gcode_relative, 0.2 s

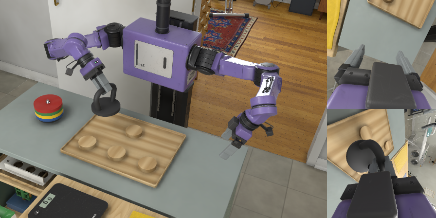R 474 -31 216, 10 70 -70, 10 70 71, 22. L 504 483 180, 12 -42 -90, -96 -26 0, 94. Base. Camera 1479 670 1040, -73 -33 -60, -45 89 6

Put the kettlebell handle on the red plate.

T1 G91 G1 X9.2 Y-48.2 Z-0.5 A-0.1 B0.1 C-2.2 S0.4
T2 G91 G1 X0.0 Y0.0 Z0.0 A0.0 B0.0 C0.0 S94.0
